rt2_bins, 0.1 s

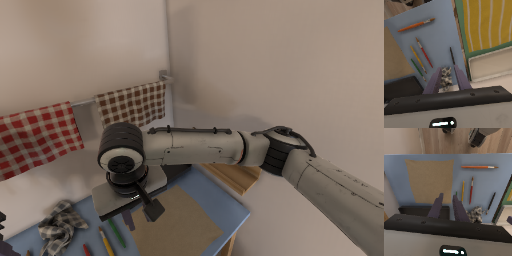R 426 12 194, 17 4 -99, -24 97 0, 30. L 419 289 192, 17 4 -99, -24 97 0, 40. Base. Head -20 31. Camera 155 -30 609, 80 -29 -52, -33 -94 0

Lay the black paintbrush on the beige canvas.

0 128 128 128 128 128 128 194 128 128 128 128 128 128 175 134 128 136 128 128
